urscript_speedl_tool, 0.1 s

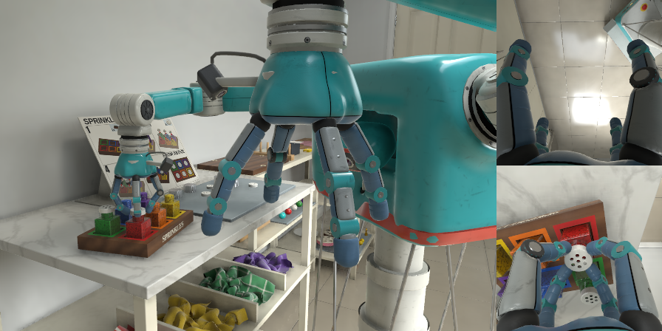R -237 246 791, 0 100 0, -96 0 -28, 29, tips 0 -21 122, 20 0 122, 0 21 121, -22 0 122. L 43 95 297, 0 100 0, -27 0 96, 126, tips 0 73 123, 73 0 123, 0 -73 123, -73 0 123. Base. Camera 335, 0 18 98, 100 -1 0

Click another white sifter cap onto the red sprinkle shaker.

speedl(in_tool([0.000, 0.000, 0.028, 0.00, 0.00, 0.00]), a=5) # right
rq_move(228) # right
set_thumb([0.000, 0.000, 0.000]) # right
set_index([0.000, 0.000, 0.000]) # right
set_middle([0.000, 0.000, 0.000]) # right
set_ring([0.000, 0.000, 0.000]) # right
speedl(in_tool([0.000, 0.000, 0.000, 0.00, 0.00, 0.00]), a=5) # left
rq_move(0) # left
set_thumb([0.000, 0.000, 0.000]) # left
set_index([0.000, 0.000, 0.000]) # left
set_middle([0.000, 0.000, 0.000]) # left
set_ring([0.000, 0.000, 0.000]) # left
set_base([0.000, 0.000, 0.00])
